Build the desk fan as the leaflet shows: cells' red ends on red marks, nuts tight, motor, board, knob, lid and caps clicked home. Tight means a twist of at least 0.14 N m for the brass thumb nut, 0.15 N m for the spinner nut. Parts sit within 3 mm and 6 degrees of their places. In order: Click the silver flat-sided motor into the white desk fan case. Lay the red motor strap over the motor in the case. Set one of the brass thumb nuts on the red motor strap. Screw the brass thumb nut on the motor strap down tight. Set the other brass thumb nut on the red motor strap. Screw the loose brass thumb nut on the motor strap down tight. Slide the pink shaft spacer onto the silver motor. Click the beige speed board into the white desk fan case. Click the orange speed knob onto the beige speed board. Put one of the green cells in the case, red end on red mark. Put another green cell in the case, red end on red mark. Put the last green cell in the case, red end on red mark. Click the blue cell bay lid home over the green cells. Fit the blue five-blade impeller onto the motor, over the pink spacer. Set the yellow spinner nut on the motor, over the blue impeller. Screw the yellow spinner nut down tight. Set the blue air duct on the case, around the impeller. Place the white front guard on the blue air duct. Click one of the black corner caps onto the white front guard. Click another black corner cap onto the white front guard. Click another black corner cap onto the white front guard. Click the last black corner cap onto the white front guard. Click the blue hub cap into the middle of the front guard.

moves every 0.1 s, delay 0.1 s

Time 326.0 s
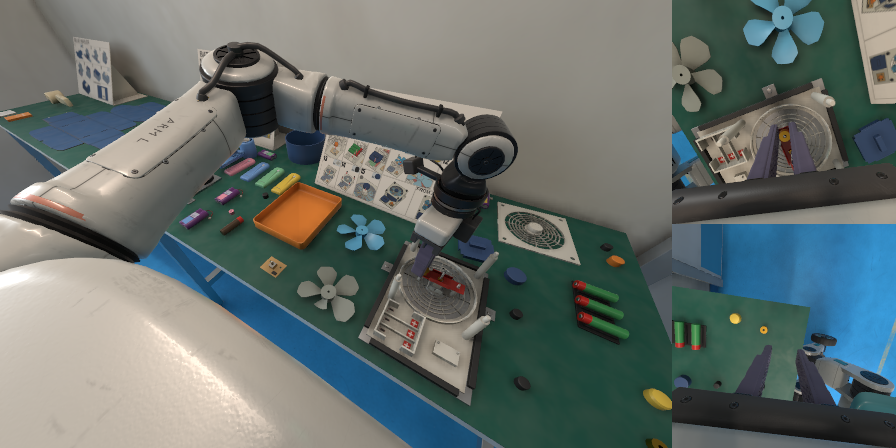C546 R605580238500600500449500414040e622526166 L546601315500600500569500572017e473523329 E532546

E441500
E408500
E380500
E362500
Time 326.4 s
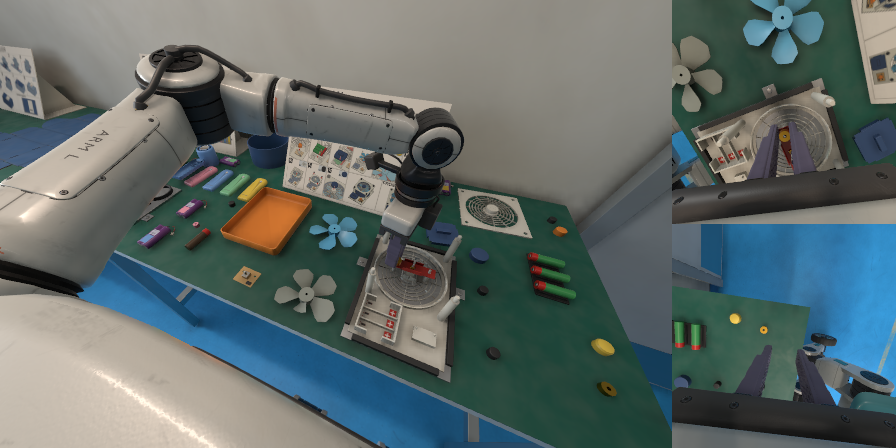C546 R601580259500600500468500405040e632526193 L527601322500600500553500585017e453523321 E520546

E356500
E363500
E381500
E409500
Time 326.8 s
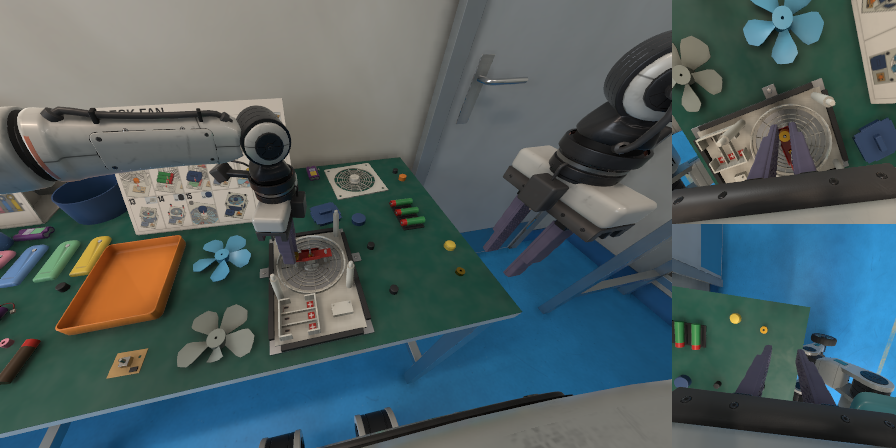C546 R566580310500600500528500404040e630526274 L470601320500600500495500600017e410523277 E485546

E444500
hold
hold
hold
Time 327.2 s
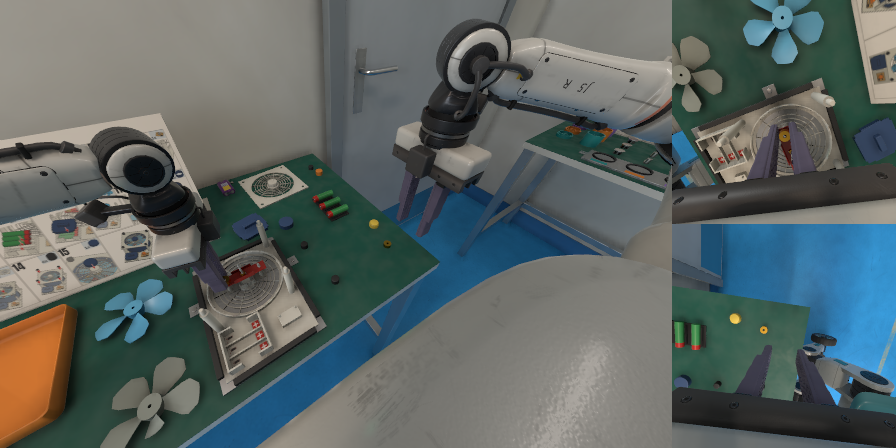C546 R538580327500600500556500417040e610526312 L444601306500600500464500593017e399523247 E467546

hold
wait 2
L501500500500501499510
hold
hold
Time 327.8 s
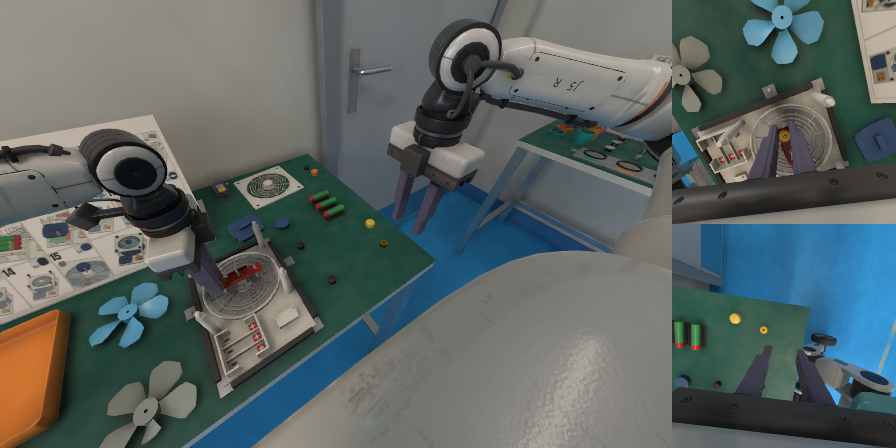C546 R537580327500600500557500418040e609526313 L443601305500600500463500593017e399523245 E466546

hold
hold
L499500500500500500500
R500501501500499500504 L499498500500500500512
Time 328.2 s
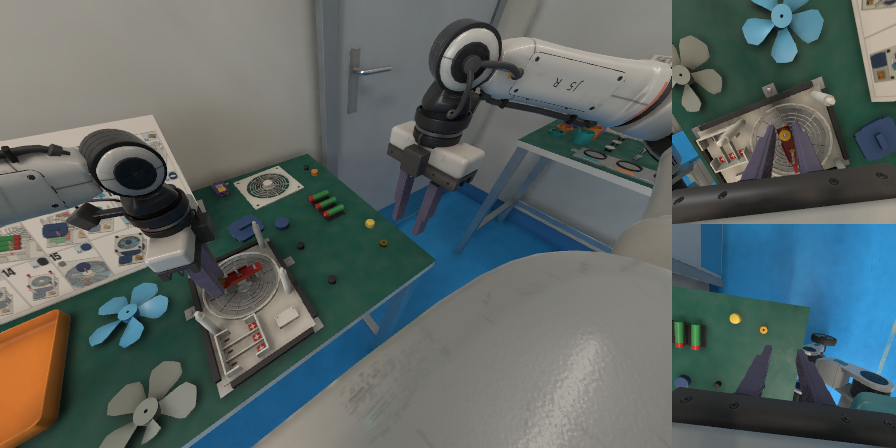C546 R537580327500600500557500418040e609526313 L443601305500600500464500593027e399523245 E466546

R497509506500489500500 L499487499
R494519512500477500500 L498473497
R494523515500470500500 L491464487
R494523515500466500500 L484461475e485479474
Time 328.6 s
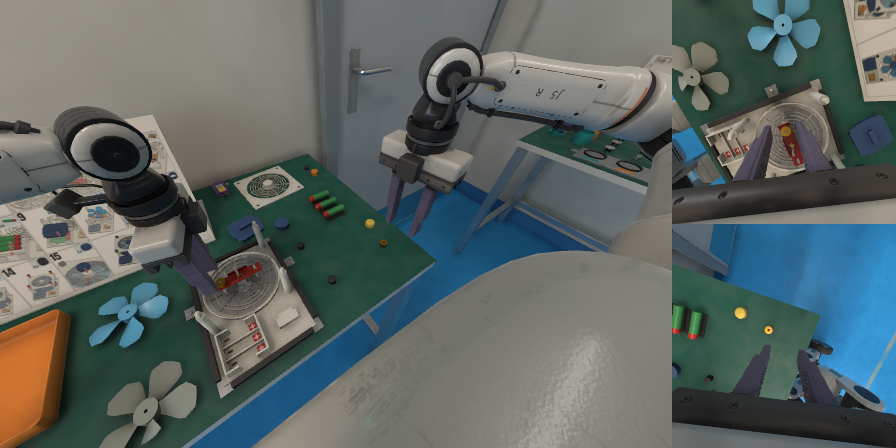C546 R535586330500600499574499433044e608527314 L442593304500600500464500593039e398520244 E466546

R493522514501465500500 L477468463e479482464
R493523514501466500500 L472479455e474490455
R494524513500473500500 L469490451e474498450
R495524511500481501500 L469497450e476504447
